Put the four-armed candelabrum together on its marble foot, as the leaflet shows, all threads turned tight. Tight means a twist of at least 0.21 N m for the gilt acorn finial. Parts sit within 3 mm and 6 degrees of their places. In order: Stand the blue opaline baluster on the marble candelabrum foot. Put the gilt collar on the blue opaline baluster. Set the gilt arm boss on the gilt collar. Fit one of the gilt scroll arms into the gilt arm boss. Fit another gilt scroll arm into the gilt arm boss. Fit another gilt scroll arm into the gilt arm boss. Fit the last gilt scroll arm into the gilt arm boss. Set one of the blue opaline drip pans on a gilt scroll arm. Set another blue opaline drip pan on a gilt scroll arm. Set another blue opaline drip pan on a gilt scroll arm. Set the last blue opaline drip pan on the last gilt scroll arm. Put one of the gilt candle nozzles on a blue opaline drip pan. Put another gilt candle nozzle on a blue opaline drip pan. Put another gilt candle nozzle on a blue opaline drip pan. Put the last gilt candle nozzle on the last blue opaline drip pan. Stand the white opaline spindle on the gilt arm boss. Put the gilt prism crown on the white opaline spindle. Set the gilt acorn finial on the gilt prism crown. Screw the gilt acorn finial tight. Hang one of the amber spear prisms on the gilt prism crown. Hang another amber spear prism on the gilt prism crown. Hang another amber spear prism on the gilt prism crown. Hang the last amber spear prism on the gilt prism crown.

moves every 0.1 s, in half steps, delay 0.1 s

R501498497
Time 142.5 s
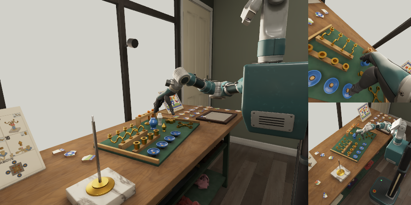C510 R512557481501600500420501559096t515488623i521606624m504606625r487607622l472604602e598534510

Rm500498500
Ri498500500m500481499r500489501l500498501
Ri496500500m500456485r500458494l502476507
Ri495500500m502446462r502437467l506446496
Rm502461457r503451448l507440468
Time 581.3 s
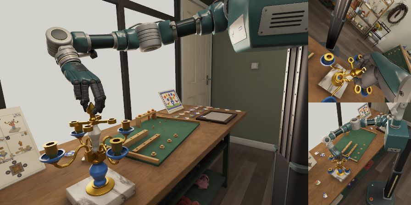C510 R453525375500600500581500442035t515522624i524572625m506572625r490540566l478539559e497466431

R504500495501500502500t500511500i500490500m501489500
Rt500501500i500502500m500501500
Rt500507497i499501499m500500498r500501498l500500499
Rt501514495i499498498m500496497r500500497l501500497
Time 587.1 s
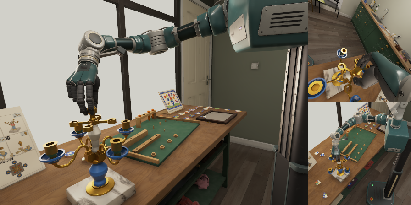C510 R453525375500600501520501402037t515520624i524572625m506573625r490540566l479539560e503469450

R503498496501406502500
R504498498501426502500
R504498498503450501500
R503498501503476501500
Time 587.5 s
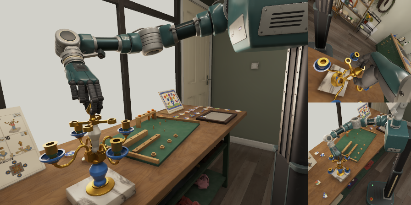C510 R454525375500600500573499432037t515520624i524572625m506573625r490540566l479539560e498468434

hold
hold
R502500499500500500500
R503500496
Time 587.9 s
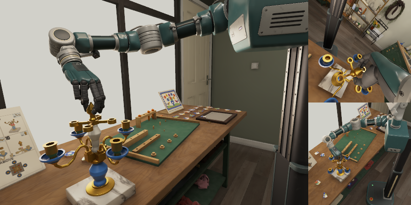C510 R453525375500600500577500437037t515520624i524572625m506573625r490540566l479539560e498468433

hold
hold
hold
R504500498
hold
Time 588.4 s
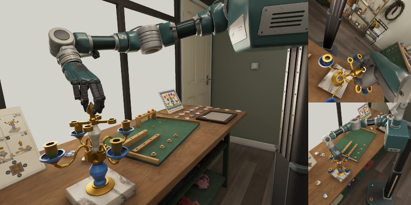C510 R454525375500600500577500437037t515520624i524572625m506573625r490540566l479539560e498468433

R504502498
hold
hold
R503496496t500501500
Rt500507500i500494500m500494500
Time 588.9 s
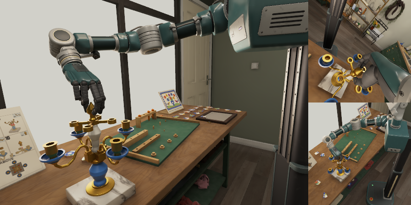C510 R454525375500600500577500437037t515521624i524572625m506573625r490540566l479539560e498468433

R503498496503500501500t500512500i500489500m500489500
R503498496t500511500i500490500m500489500
Rt501502499i499501500m500501500l500500499
Rt501509497i498500499m500500498r500501498l500500498
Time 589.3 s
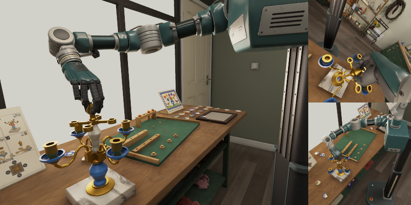C510 R454524374500600501577501437025t515526625i524565626m506566626r490540566l479539560e497467432

R504500498500504500500t502515495i498496498m500497497r500500497l501500497
R504500498500530500500t501515496i499494498m500495498r500500497e505500531
R505498497500560500500t501516496i499492498m500493498r500500497l501501497
R505498497498582501500r500500497
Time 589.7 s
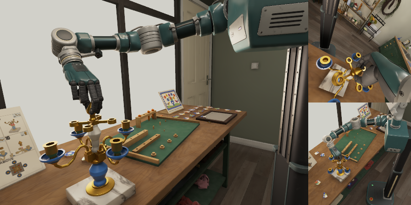C510 R454525375500600502562501421023t514528624i523566625m506566624r490540562l479539556e499468440

R504498498498596501500r500500497l500500498e531506594
R504498498498600501500t503517495r500500497l500500498
R503498496498598501500l500500498
R503498496498590501500r500501497l500501498e523474558
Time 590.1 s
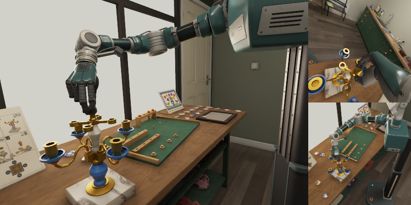C510 R454525375501600501495501400023t514528624i523566625m506566624r490540559l479540553e506468458

R503498496498580501500
R503498496500574500500e511480526
R503498496501574502500t503516496r499501499l500501499
R503500496501574502500
